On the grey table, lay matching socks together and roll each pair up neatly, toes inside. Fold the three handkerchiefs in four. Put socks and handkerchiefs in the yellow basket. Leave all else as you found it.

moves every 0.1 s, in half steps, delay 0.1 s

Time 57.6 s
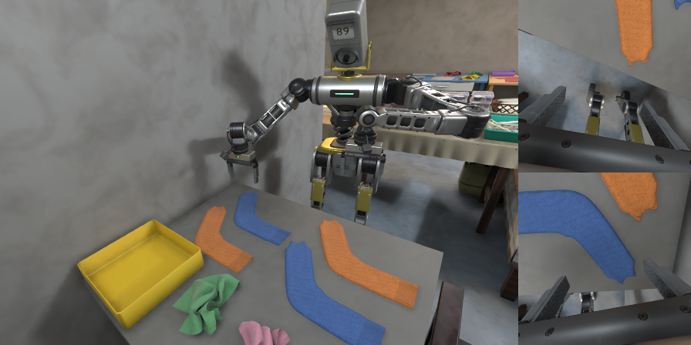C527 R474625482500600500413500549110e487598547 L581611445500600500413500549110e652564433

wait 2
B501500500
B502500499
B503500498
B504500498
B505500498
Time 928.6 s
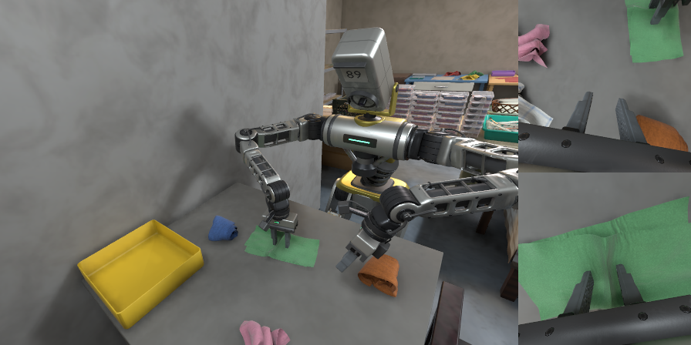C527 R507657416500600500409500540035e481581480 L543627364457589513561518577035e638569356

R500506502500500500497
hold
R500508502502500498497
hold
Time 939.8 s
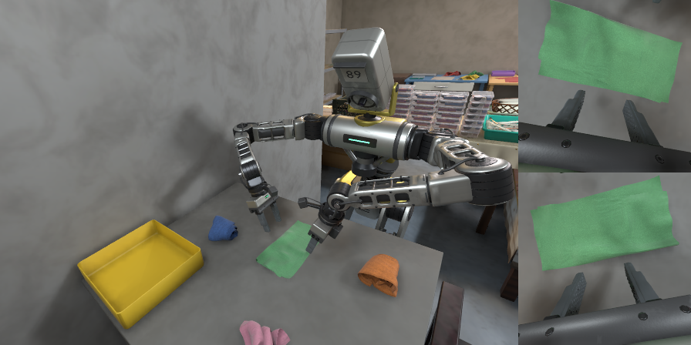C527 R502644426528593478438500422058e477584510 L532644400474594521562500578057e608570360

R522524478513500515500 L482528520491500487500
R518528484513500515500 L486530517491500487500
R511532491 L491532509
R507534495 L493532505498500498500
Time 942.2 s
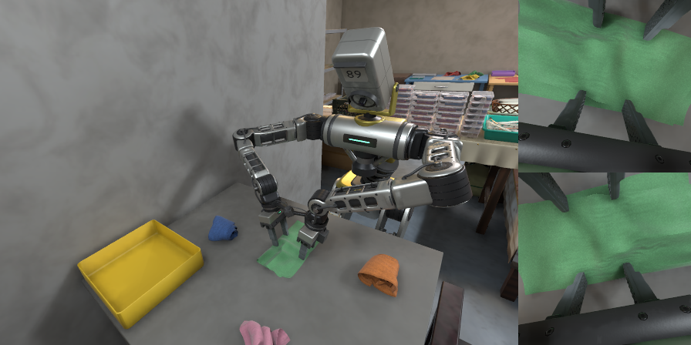C527 R507656421517598487438500422052e478586496 L527656405484598513562500578055e594574366

R500506500500500500497
L502506500500500500497
R500508500500500500497
L502506500500500498497
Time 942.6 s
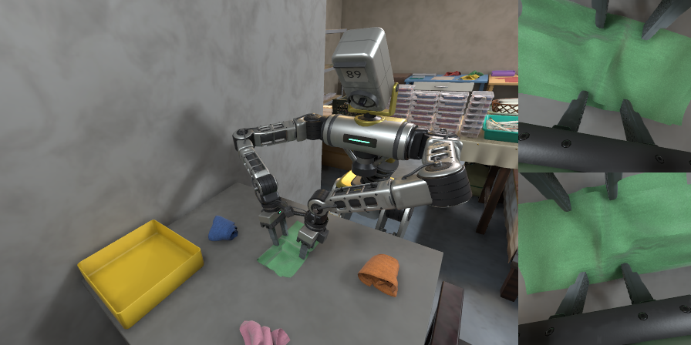C527 R507656421517598487438500422047e478586496 L527656405484598513562500578049e594574366

R500506502500500500497
L500504500500500500497
R500508500500500500497 L500506500
L500506500500500500497
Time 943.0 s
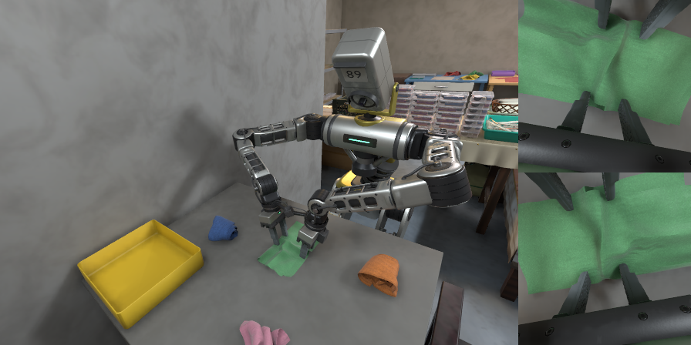C527 R508656421517598487438500422044e478586496 L527656405484598513562500578043e594574366

R500506500500500500497
L500506498500500498497
R498508500500500500497
L502506500500500500497
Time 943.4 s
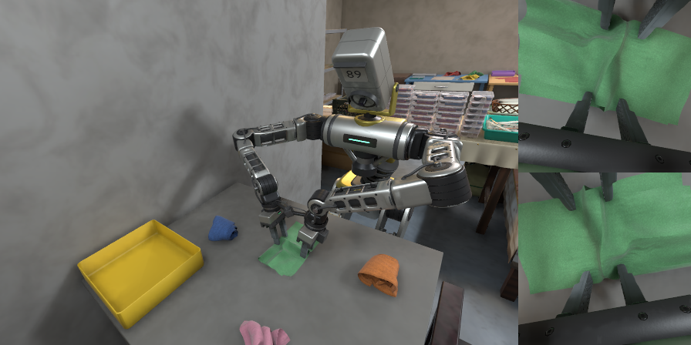C527 R508656421517598487438500422035e478586496 L527656405484598513562499578037e594574366

R500506500502500500497
L502506500500500500497
R500508502500500500497
L500506498500500498497
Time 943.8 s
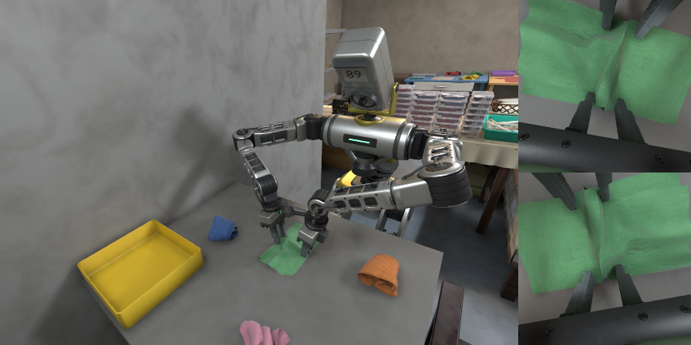C527 R508656421516598487438500422030e478586495 L527656405484598513562500578031e594574366

R500508502500500500497
L500506500500500500497
R498508500500500500497
L502506500500500500497
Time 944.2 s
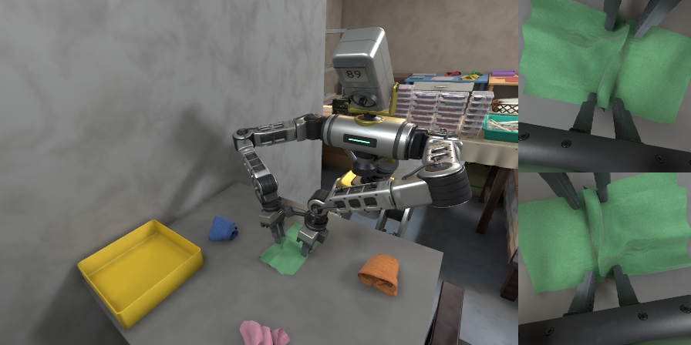C527 R508656421516598487438500422027e478586496 L527656405484598513562500578026e594574366

R498506500502500500497
L500506498500500498497
R500508502500500500497
L500508500500500500497
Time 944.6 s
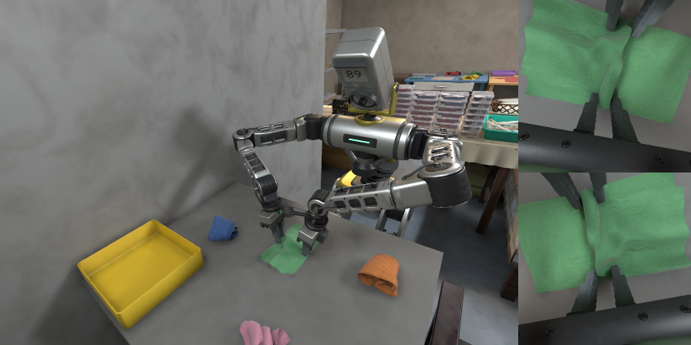C527 R507656421516598487438500422019e478586495 L527656405484598513562499578020e594574366

R500508502500500500497
L502506498500500500497
R498508500502500500497
L500506498500500498497
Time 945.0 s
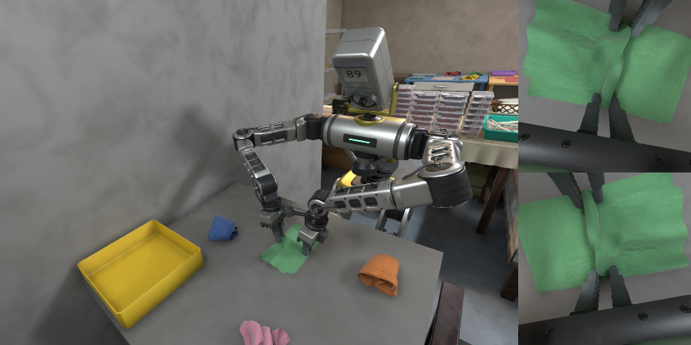C527 R508656421517598487438500422014e478586496 L527656405484598513562500578015e595574366

R498508500500500500497
L500508500
R500508500500500500497
hold
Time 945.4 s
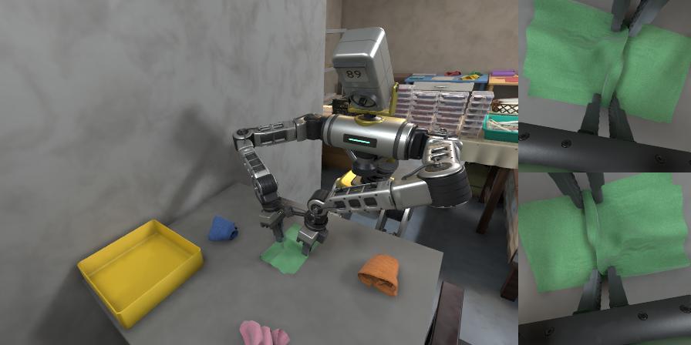C527 R508656421517598487438500422011e478586496 L527656405484598513562499578013e594574366

R500508502500500500497 L502506500
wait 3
R500510502
hold
R500508502
L500508500
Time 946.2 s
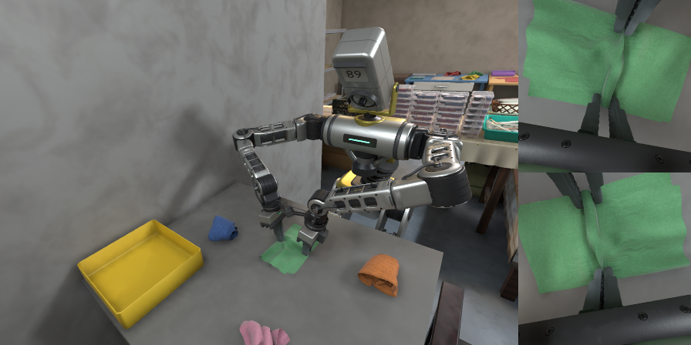C527 R508656421516598486438499422002e478586496 L527656405484598513562500578013e594574366

hold
hold
L502506500
R500510502
hold
R500508502
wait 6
L500508500
R500510502
hold
hold
R500508502502500500497 L502506500500500500497
L502504500
R500506502 L500504498500500500497
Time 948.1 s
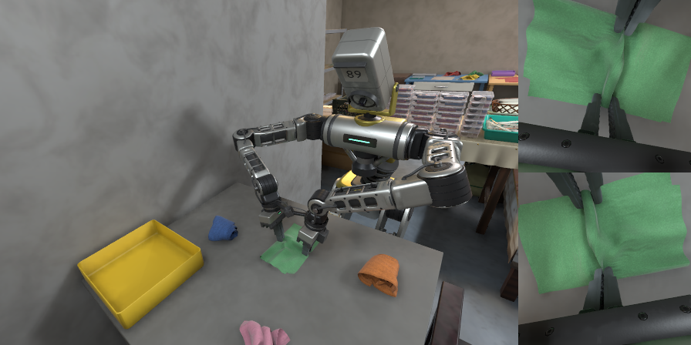C527 R508656421516598486438500422002e478586496 L527656405484598513562500578013e594574366

R500504502500500500506 L500502498500500498497
L500502500500500498497
L500502500500500500497
L500502500500500500497
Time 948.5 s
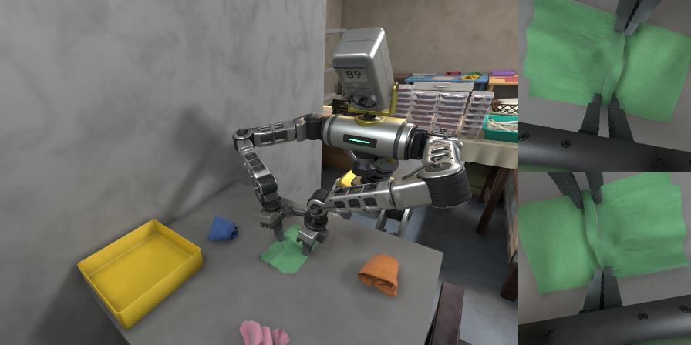C527 R508656421516598486438500422002e478586496 L527656405484598513562499578013e594574366

hold
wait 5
R500502502 L500498500
R500496502 L500494500
R500488500 L500486500500500500497
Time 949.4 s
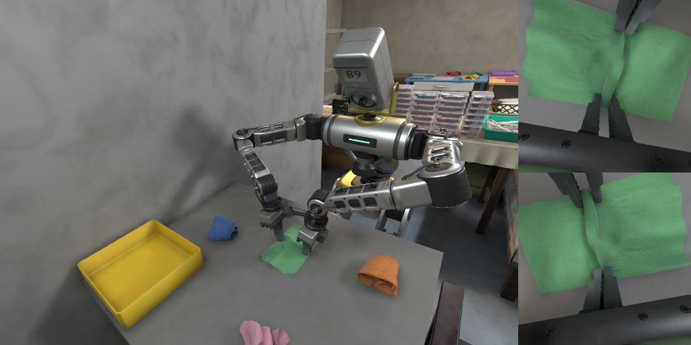C527 R508656421516598486438500422002e478586496 L527656405485598513562499578013e594574366

R500478500 L500478500
R500474500 L500474500
R498474500 L500474500
R498476500 L500474500
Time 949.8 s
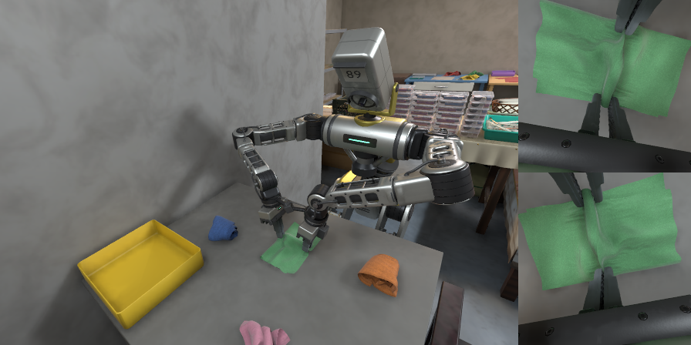C527 R508652421516598487438500422002e478585497 L527651405485598513562499578013e595572366

R500476500 L500476500
R502482500 L500484500
R500490500 L500490500
R500496500
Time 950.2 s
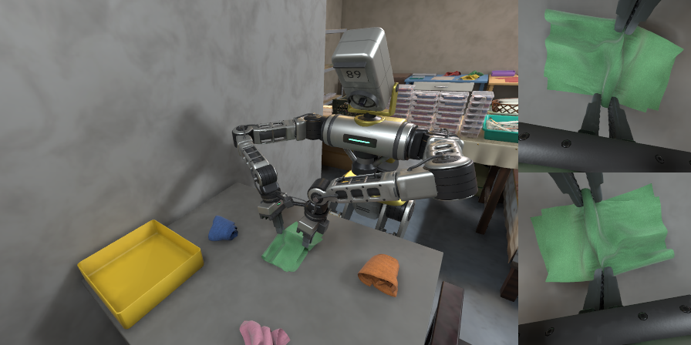C527 R508647422516598487438500422002e477583497 L527647405485598513562499578013e596570366

hold
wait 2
R500502500 L500502500
R500506500 L498506500
R500512500 L498512498
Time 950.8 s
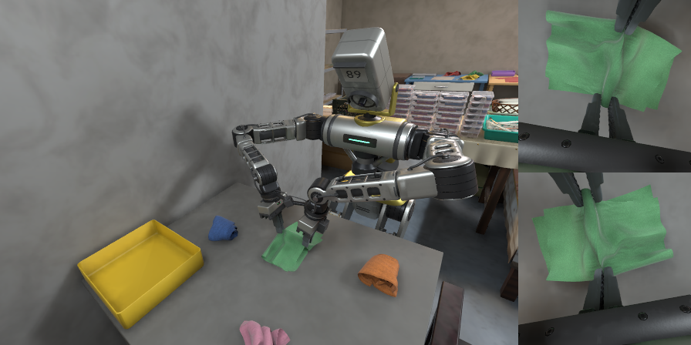C527 R508647421516598487438500422002e477583497 L527647405485598513562499578013e596570365

R500516500 L498516498
R500518498 L500518498
R500516498 L500520498
R500516500 L500520498e496506502
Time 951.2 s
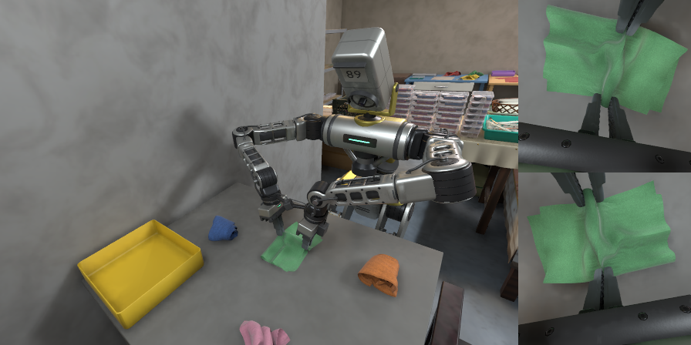C527 R508650421516598487438500422002e477584497 L527650405485598513562499578013e596572365

R498516500 L500518500e494502503
R500518500 L502518502
R500516500 L502518500
R500512500 L502514500
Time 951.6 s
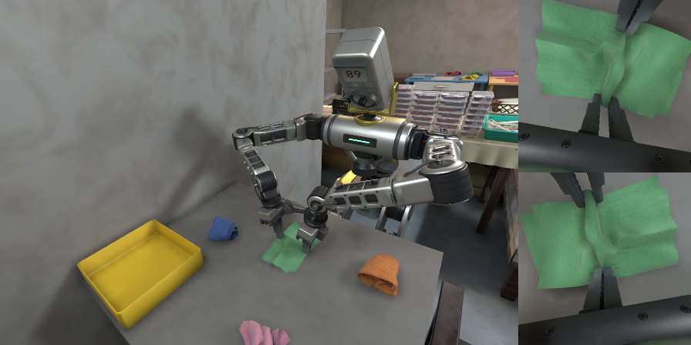C527 R507653421516598487438500422002e478586496 L527654405485598513562499578013e595573366

R500508500 L500508500
hold
hold
hold
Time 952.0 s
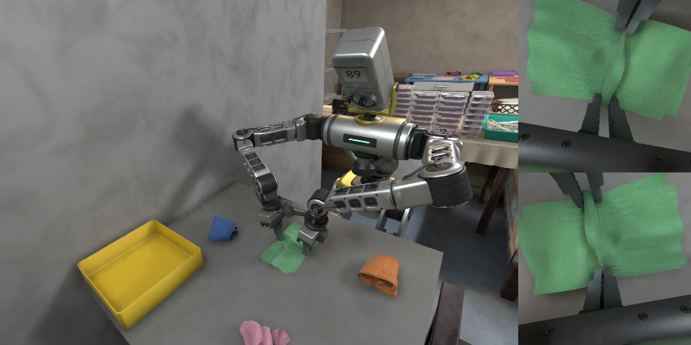C527 R507655421516598487438500422002e478587496 L527656405485598513562499578013e595574366

L500500500500500502494
L500500500500500502494
L500500498500500500495
L500500500500500498495
L500500500500500500495
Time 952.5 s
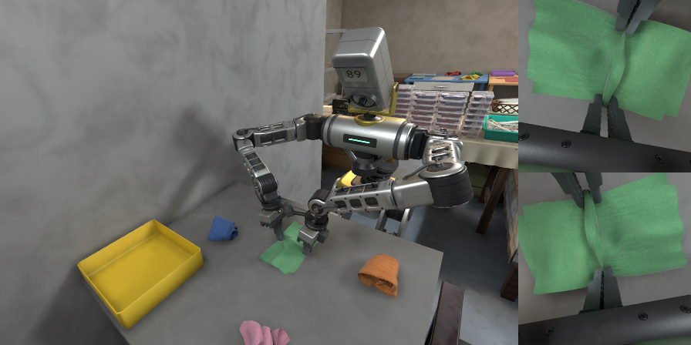C527 R508655421516598487438500422002e478587496 L527656404484598513562500578010e595574366

hold
hold
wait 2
R500502500 L500502502
R500504500 L498502504
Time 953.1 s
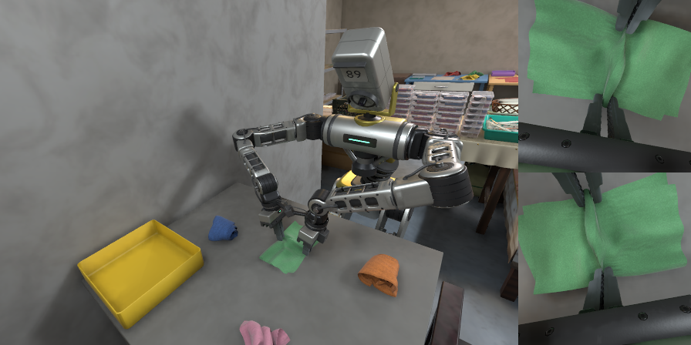C527 R508655421516598487438500422002e478587496 L527656404484598513562500578010e595574366

R500504500 L497504506
R500504500 L495504506
R500504500 L497502506
L498502504
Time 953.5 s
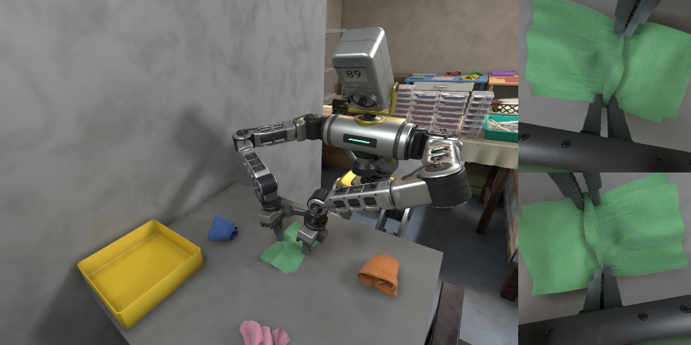C527 R507656421516598487438500422002e478587496 L527656405484598513562500578010e594574366

R500502500 L500504502
L500504500
hold
R500502500
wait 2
R500502500502500500526 L500504500500500498522
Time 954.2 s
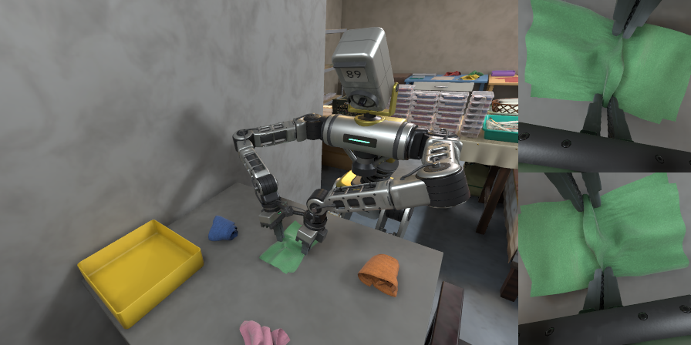C527 R507656421516598487438500422002e478587496 L527656406484598513562500578010e594575366

hold
L500502500500500500500
hold
R500502500 L500502500
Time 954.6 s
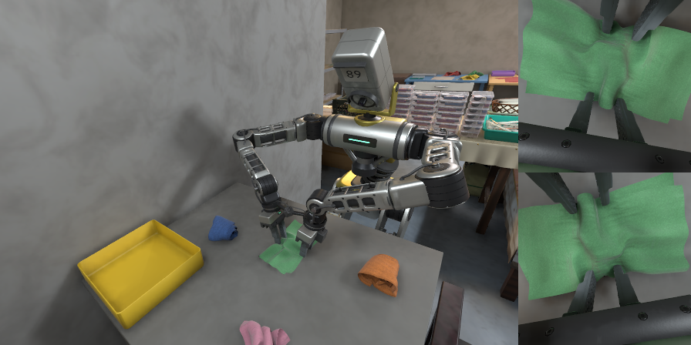C527 R508656421516598487438500422028e478587496 L527656406484598513562499578032e594575366

L500504500
hold
R500504500
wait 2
R500502500500500500532 L500504500500500500532
R500504500
L500506500
hold
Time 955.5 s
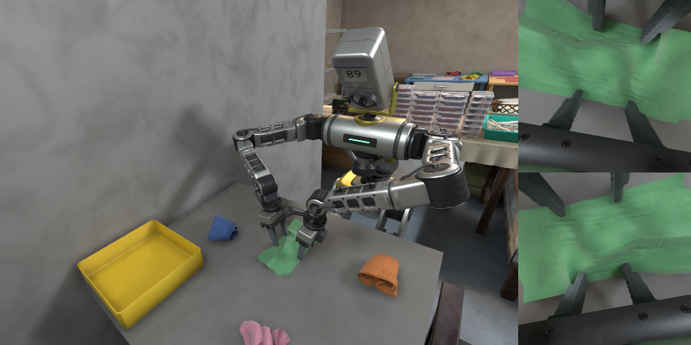C527 R507656421516598487438500422059e478587495 L527656406484598513562499578064e594575366

hold
L500504500
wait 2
R500496500 L500498500
R500490500 L500490500
R500484500 L500484500
R500484500 L500484500
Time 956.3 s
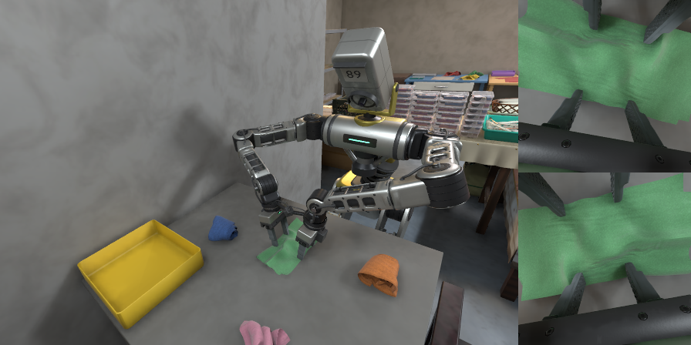C527 R507655421516598488438500422060e478587496 L527656406484598513562499578064e594575366

R500490500 L500490500
hold
hold
hold
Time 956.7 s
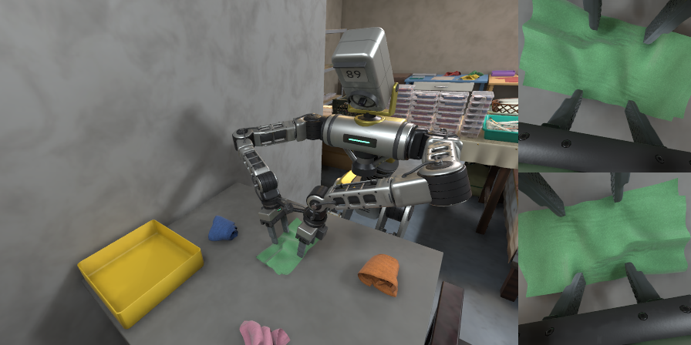C527 R508653421516598487438500422060e478586496 L527653406484598513562499578064e594573366

R502500500500500500520 L500500504500500500516
R506498503 L499500508
R509498507502498502500 L501498514498500498500
R509500509504500504500 L500500516
R506506505 L499506512498500500500
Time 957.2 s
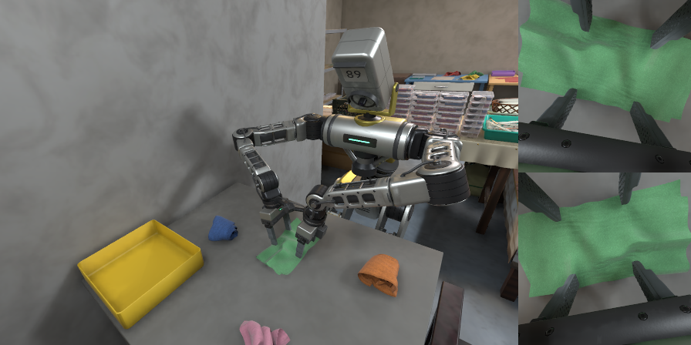C527 R509653422516598488438500422080e478586496 L527653407485598513562499578080e593573367

R502512500 L500512504
R500514500 L500514500
R500512500 L500512500
hold
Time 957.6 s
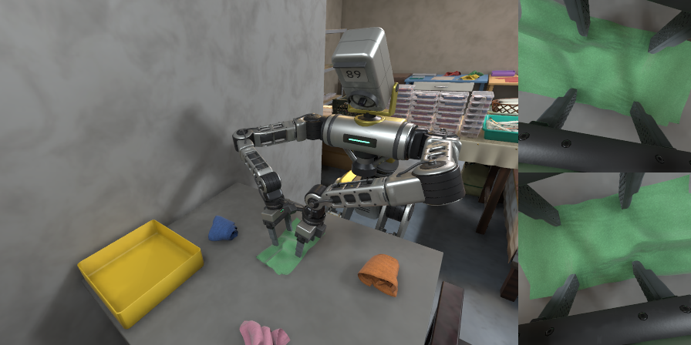C527 R509655423514598489438500422080e478586495 L527655409485598512562500578080e592574368

hold
hold
R502502500 L500502500
R500506500 L500504500
R500510500 L500506500
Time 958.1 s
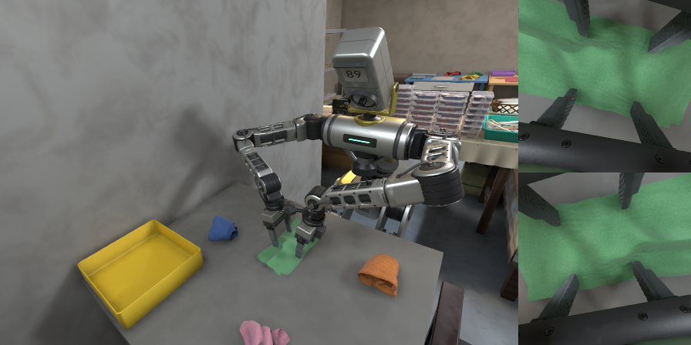C527 R509656423514598489438500422080e478587495 L527656409485598512562500578080e592574368

R500510500 L500506500
R500512500
L500508500
R500510502
hold
R500508500
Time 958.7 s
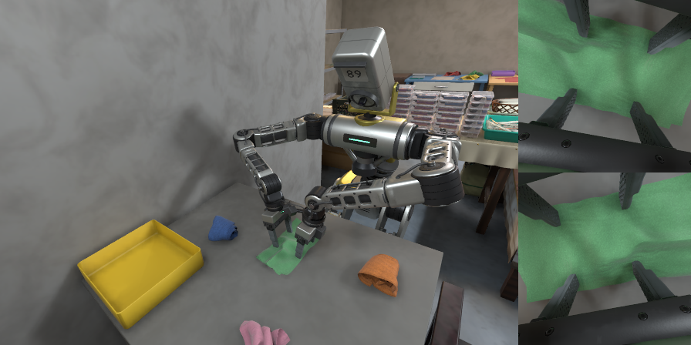C527 R509656423514598489438500422080e478587495 L527656409485598512562500578080e592575368

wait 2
R500508500500500500494 L500508500500500500494
hold
R500510502500500500494 L500508498498500500494
hold
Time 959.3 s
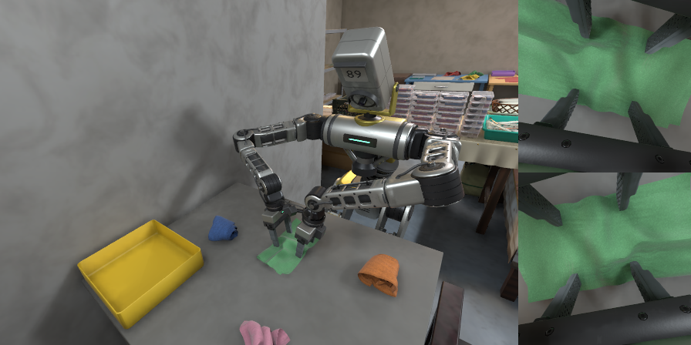C527 R509656422514598489438500422074e478587495 L527656409485598512562500578074e592575368

R500508500500500500494 L500508498500500500494
hold
R498508500500500500494 L500508498500500500494
hold
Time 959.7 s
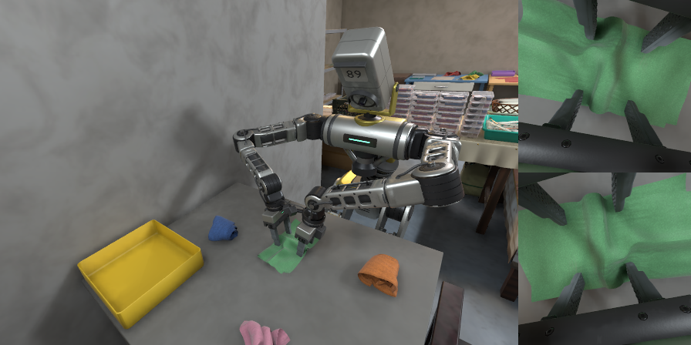C527 R510656423514598489438500422062e478587495 L526656409485598513562500578062e592575368

R500510502500500500494 L500508498498500500494
hold
R500508502500500500495 L500510498500500500495
hold
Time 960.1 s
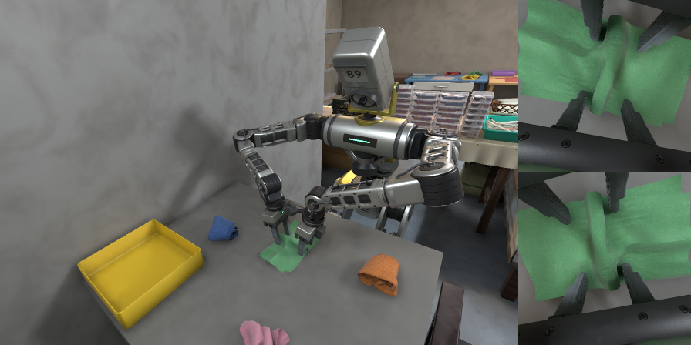C527 R510656423514598489438500422051e478587495 L526656409485598512562500578051e592575368

R498510500 L500508498
hold
hold
hold
L500510498
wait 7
R498508500500500500495 L500508498498498498495
hold
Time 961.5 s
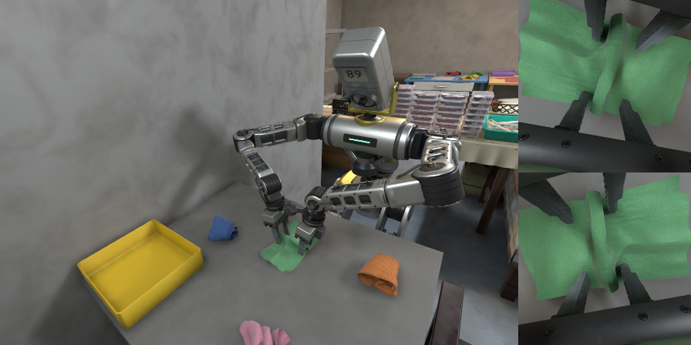C527 R510656423514598489438500422046e478587495 L527656409485598513562500578046e592575367

R498508500500500500495
hold
R500508502502500500495
hold
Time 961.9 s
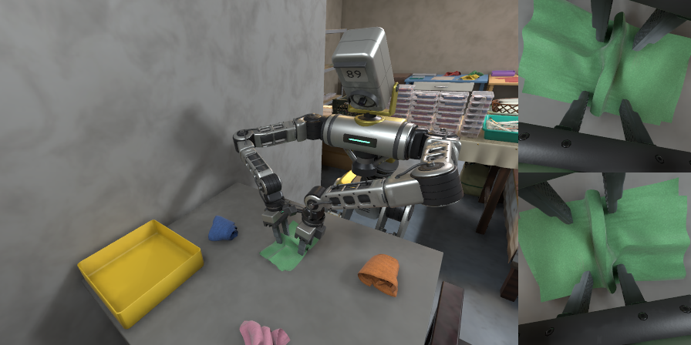C527 R510656422514598488438500422037e478587495 L526656409485598512562500579046e592575368

R500508502500500500495 L500506498500500500495
hold
R500508502500500500495 L500508500500500500495
hold
